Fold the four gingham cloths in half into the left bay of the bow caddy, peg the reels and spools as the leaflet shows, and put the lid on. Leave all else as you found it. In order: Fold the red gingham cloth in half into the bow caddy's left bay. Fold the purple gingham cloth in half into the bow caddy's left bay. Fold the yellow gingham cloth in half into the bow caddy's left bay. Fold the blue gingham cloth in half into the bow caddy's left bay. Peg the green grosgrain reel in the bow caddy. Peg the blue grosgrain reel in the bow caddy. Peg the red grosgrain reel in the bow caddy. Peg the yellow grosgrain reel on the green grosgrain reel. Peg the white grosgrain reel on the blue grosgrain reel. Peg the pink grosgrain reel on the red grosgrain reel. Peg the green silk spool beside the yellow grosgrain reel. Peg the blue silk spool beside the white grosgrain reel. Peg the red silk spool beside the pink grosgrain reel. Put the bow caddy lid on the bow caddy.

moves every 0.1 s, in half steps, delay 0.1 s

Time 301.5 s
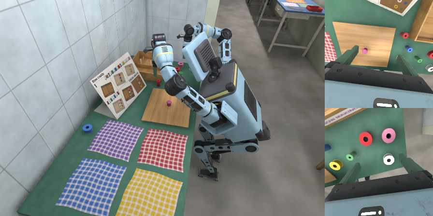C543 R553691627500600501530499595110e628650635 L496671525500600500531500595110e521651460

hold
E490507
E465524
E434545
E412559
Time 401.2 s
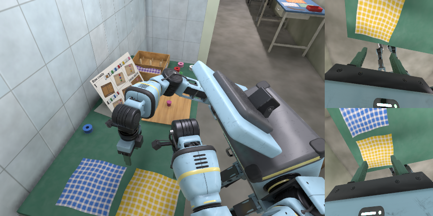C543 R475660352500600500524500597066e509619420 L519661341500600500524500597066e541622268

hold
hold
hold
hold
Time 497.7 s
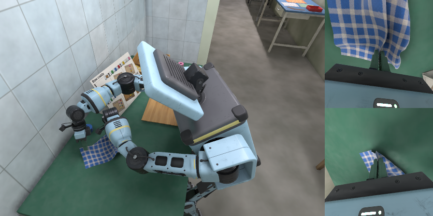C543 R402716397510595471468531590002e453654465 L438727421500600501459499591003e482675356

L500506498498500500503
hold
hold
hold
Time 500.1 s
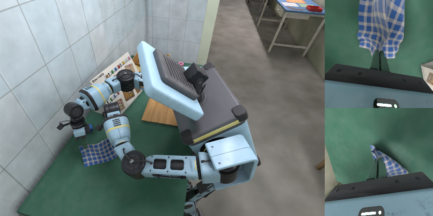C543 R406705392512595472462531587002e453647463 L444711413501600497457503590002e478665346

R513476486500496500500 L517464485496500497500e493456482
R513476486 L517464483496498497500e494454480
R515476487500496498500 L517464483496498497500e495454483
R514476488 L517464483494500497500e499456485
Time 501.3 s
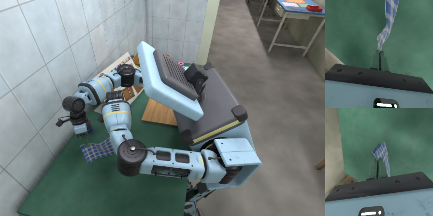C543 R416686381513594469463534587002e454638461 L456687399508598480462522590002e479634336

R516468479496506499500e503480494 L518466469487506493500e513450496
R514462478496506499500 L518462471487506495500e517444497
R516468479 L519468473489504496500e516450499
R514470482498504500500 L517470475489504496500e517456497
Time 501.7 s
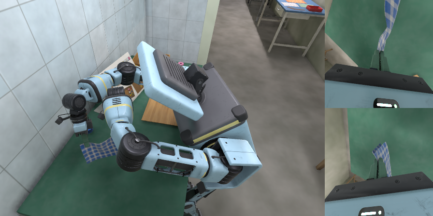C543 R419679376512593466467536587002e455633459 L460680392510595471467531589002e482622335

R509476485498504500500 L512476480491504496500e514464501
R506482489498502498500 L509482485493502497500e512472502
R503492494498502498500 L505490493e506488499
R500498498 Le502496500
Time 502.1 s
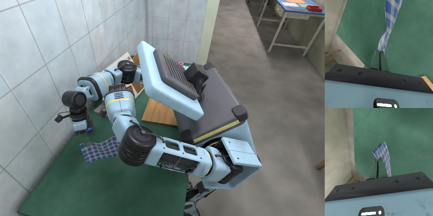C543 R421674374513593465469537588002e456632458 L463675388512593465469538587002e484617335

hold
hold
hold
hold
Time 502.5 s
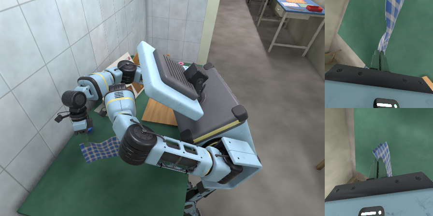C543 R421674373512593465470538588002e455631458 L463675388512593464469538587002e484616335

hold
hold
hold
hold
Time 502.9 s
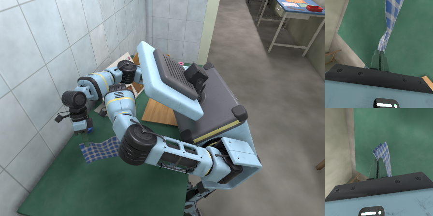C543 R421674374512593465470538588002e455631458 L463675388512593465469538587002e484616335

hold
hold
hold
hold
B494498497
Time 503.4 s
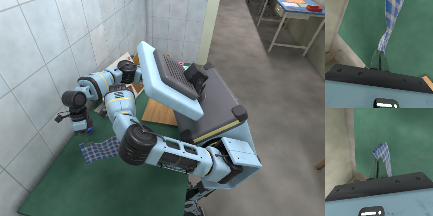C543 R421674374512593465470538588002e455632458 L463675388512593465469538587002e484616335

B482495491
L504498503 B469492485
B457489479
R508496501500500502500 B448487475
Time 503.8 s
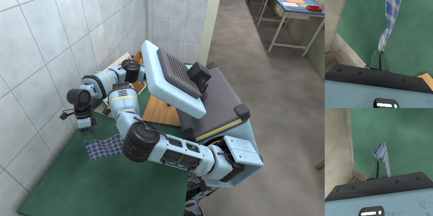C543 R428674382512593464473538589002e469632468 L470675395512593464472538588002e493617344

R504498501 B443485472
B442485472
B443486472
R500500500 B449487475
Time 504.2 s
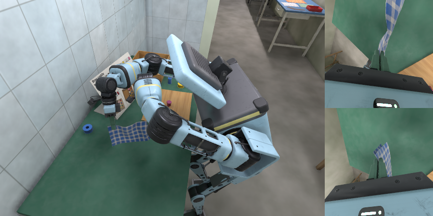C543 R451674405508593463480537591002e499631487 L494675414508593463480538590002e512616362

B457489479
B468491484
B480495490
B493498496
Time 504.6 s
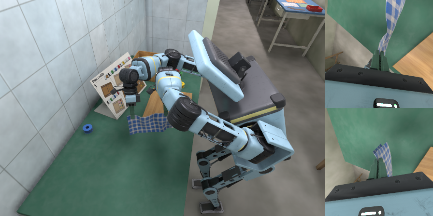C543 R468674419505593463485537592002e517631497 L512675426505593463485538591002e524616371

B500498499
B501496498
B500493496
L504498504500502500500 B499489495
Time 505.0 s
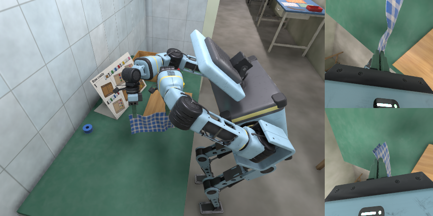C543 R468674421506593463486537592002e518631499 L511675428506593463486537592002e523617373

B499486494
B499484492
B499481490
B499478489
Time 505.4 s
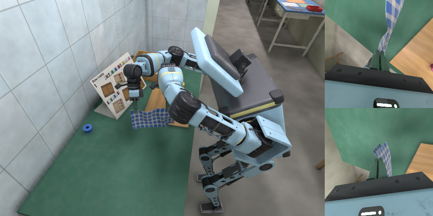C543 R468674431505593463488537592002e520631508 L512675436505593463488537592002e522617382

B499476488
B499474487
B499472486
L500500500 B498470486
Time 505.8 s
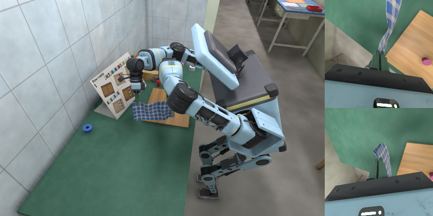C543 R469674447503593463492537592002e524631523 L513675452503593463492537592002e521617398

B498468485
B498466483
B499465483
B499464482
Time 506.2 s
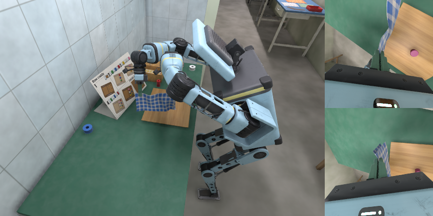C543 R472674469501593463496537593002e530631543 L515675471501593463496537593002e521617417

B498463482
B498462481
B498461481
B498460481
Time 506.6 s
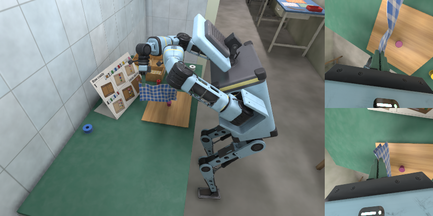C543 R475674494499593463501537593002e537631564 L519675493499593463502537593002e521617439

B498461481
B498462481
B498462481
B499462481
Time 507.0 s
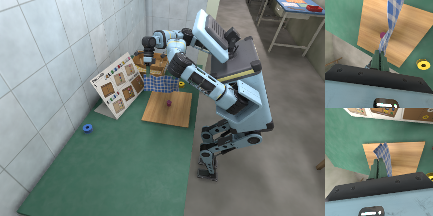C543 R480674519497593463507537592002e547631586 L524675516497593463507537592002e523617462

B499462481
B498463482
B498465483
B498467484
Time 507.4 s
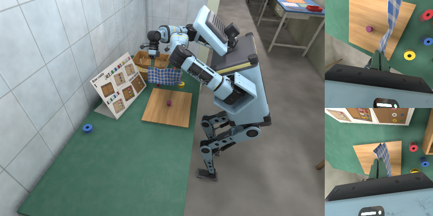C543 R487674543495593463512538592002e556631606 L530675538495593463512538592002e526617483

B499468485
B499470485
B499472486
B499474487
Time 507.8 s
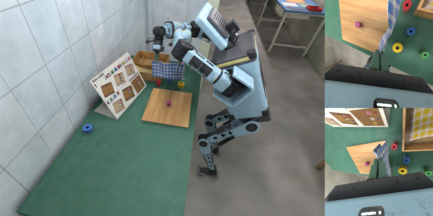C543 R493674563493593463516538591002e565631622 L536675555493593463517538591002e530617501

B499476489
B499479490
B499482491
B499485492
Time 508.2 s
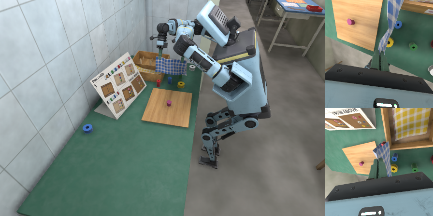C543 R498674577492593463519538591002e572631633 L541675568492593463520538591002e533617513

B500487494
B500490495
B500493496
B500496498
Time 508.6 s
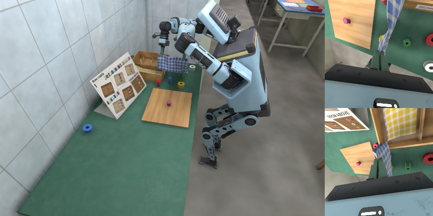C543 R501674585491593464521537590002e576631638 L544675575491593463521538590002e534617519

hold
hold
hold
hold
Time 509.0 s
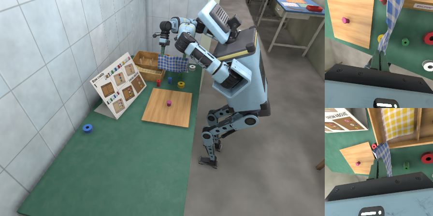C543 R501674585491593464521537590002e576631638 L544675575491593464522537590002e534617519

hold
hold
hold
hold
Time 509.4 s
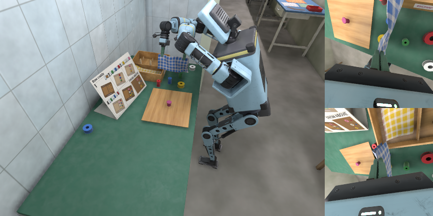C543 R501674585491593464521537590002e576631638 L544675575491593464522537590002e534617519

hold
hold
hold
hold
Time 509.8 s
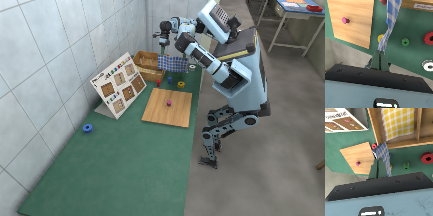C543 R501674585491593464521537590002e576631638 L544675575491593464522537590002e534617519

hold
hold
hold
hold
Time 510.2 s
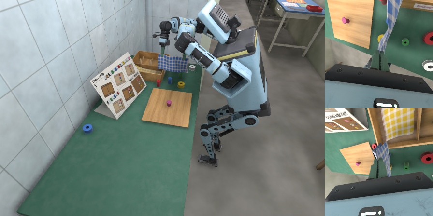C543 R501674585491593464521537590002e576631638 L544675575491593464522537590002e534617519

hold
B501500500
B508500501
B520500502
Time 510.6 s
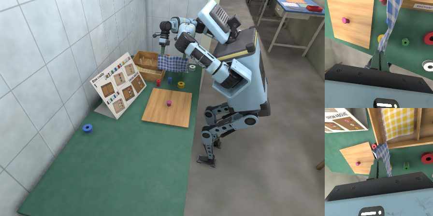C543 R501674585491593464521537590002e575631639 L544675575491593464521537590002e533617520

B534500503
B546501504
B554501505
B559501506
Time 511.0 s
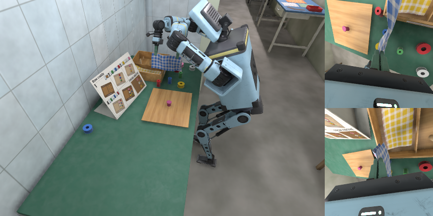C543 R482674591492593464520537591002e556631644 L525675581492593464520537590002e516617525

B559500506
B557500506
B549500505
B539500504
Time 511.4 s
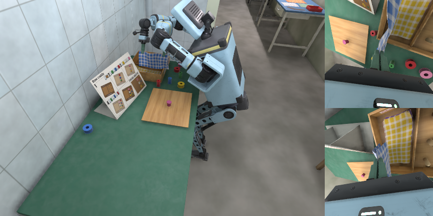C543 R457675597493593463519537591002e531631652 L500676588493593463519537591002e493617532

B527500502
B513501501
hold
hold
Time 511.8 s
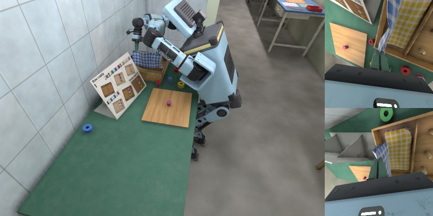C543 R450674599493593463518537591002e523631654 L493675590493593463518537591002e486617534

hold
hold
hold
hold
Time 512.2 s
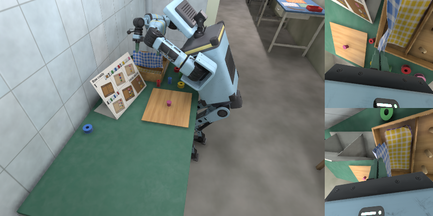C543 R451674599493593463518537591002e523631654 L494675590493593463518537591002e486617534

hold
hold
hold
hold
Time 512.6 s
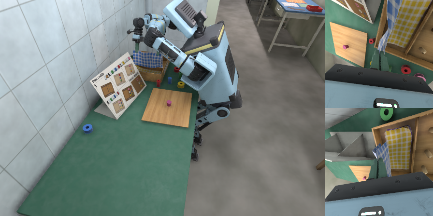C543 R451674598493593463518537591002e523631654 L494675590493593463518537591002e486617534

hold
hold
hold
hold
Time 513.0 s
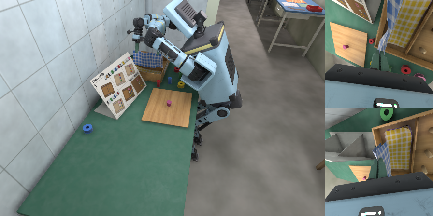C543 R451674598493593463518537591002e523631654 L494675590493593463518537591002e486617534

hold
hold
hold
R494506502 L494506502
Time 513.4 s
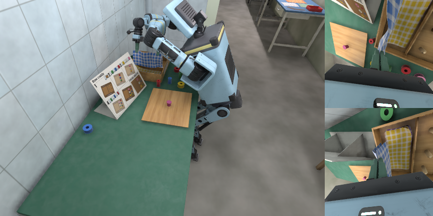C543 R451674598493593463518537591002e523631654 L494675590493593463518537591002e486617534

R487512505 L486512503
R479518507500502500500 L478518504500502500500
R475522507500504500500 L475522502
R477526500 L478526497
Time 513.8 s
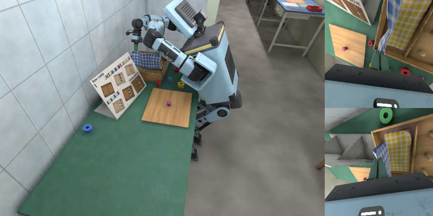C543 R447678600492593463519537591002e521634651 L490679591492593463519537591002e485619534

R483530493 L482530492
R490532484 L490532484
R493532479 L495532480
R494532479 L494532479
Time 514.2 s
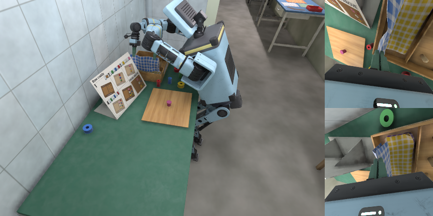C543 R444684597492593463520537591002e519638648 L487686588492593464519537591002e482623531

R496532478 L494532479
R496532478 L494532479
R494530479 L496530478e491504482
R496524484 L498526482
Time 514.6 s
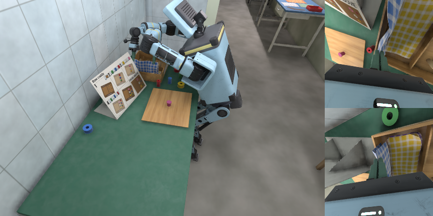C543 R443691592492593463519537591002e517642645 L486693583492593463519537591002e480625528

R499520490e497500492 L498518488
R498516494e498502494 L498514494
R499510496 L499512496
R501510497 L499512498
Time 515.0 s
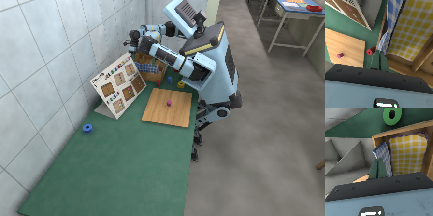C543 R443695590492593463519537591002e517643644 L486696581492593463519537591002e479626526

R500510500 L501510502
R501510508 L503508508
R503508514 L503506514
R504506516 L504506516
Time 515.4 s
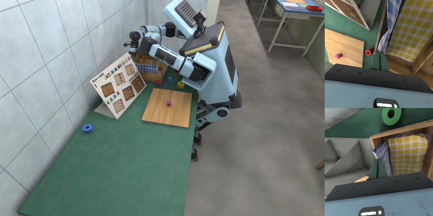C543 R443697592492593463519537591002e517644645 L486698582492593463519537591002e479628528

R504504516 L504506516
R504504516 L504504516
R504506516 L504504516
R504506518 L504506516
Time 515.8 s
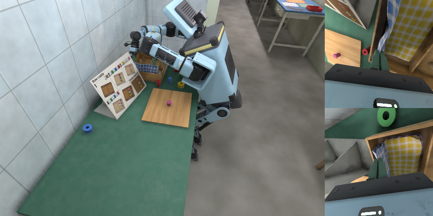C543 R444698595492593463519537591002e518645648 L487699586492593463519537591002e480629531

R504506516 L504506516
R504506516 L504506516
R504506516 L504506516
R503506514 L504506516
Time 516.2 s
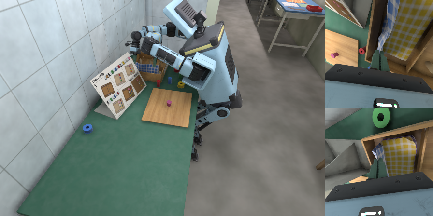C543 R445699599492593463519537591002e519646651 L487701589492593463519537591002e481631535

R504506511 L503506514
R504504511 L501504510
R501502508 L502504506
R499502504 L501502504
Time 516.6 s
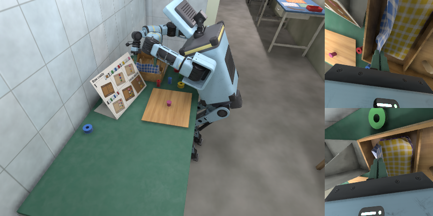C543 R445700601492593463519538591002e520646652 L488702592492593463519537591002e482632537

hold
hold
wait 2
R501502504 L501502504
R503504508 L501504508
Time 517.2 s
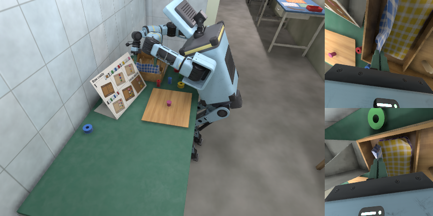C543 R445701602492593463519537591002e520646653 L488702592492593464519537591002e482632537

R504506511 L502508512
R503508514e505496509 L503510514
R502512518 L504510518
R505512520 L505512520
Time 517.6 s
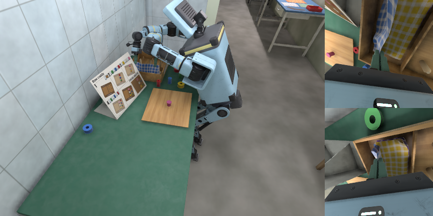C543 R446703605492593463519537591002e521646655 L489704595492593463519537591002e483634541

R505512520 L504514518
R504512518 L504514518
R504516516 L504514516
R503518514 L503516514
